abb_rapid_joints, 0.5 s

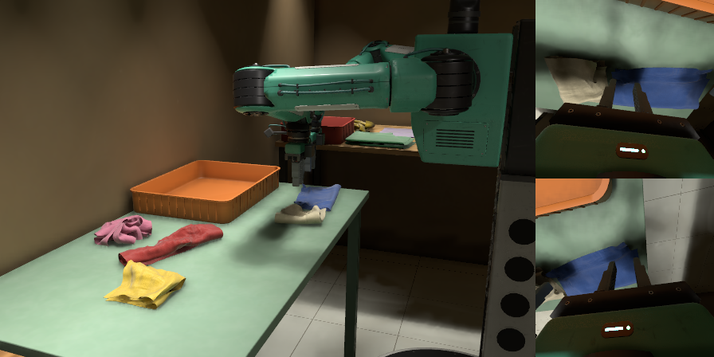R joints 98 49 -118 116 -95 68 -113, 507 -235 80, 1 0 -100, -1 -100 0, 32. L joints 88 12 -104 102 85 -76 90, 486 -45 81, 1 0 -100, -1 -100 0, 32. Torso joints 639. Base. Camera 19 1396 489, 35 -90 -26, -93 -36 -1
T_ROB_R: MoveAbsJ [98.4,48.9,-118.1,115.7,-95.2,67.7,-112.8], vmax, fine, tool0;
T_ROB_R: g_MoveTo 32.0;
T_ROB_L: MoveAbsJ [88.2,12.0,-104.2,102.0,84.6,-76.3,90.4], vmax, fine, tool0;
T_ROB_L: g_MoveTo 32.0;
Set_torso [639.3];
Set_base [0.0,0.0,0.0];

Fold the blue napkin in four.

T_ROB_R: MoveAbsJ [97.0,48.0,-118.4,114.7,-96.2,66.7,-114.1], vmax, fine, tool0;
T_ROB_L: MoveAbsJ [87.0,12.4,-104.9,101.7,83.3,-75.4,91.6], vmax, fine, tool0;
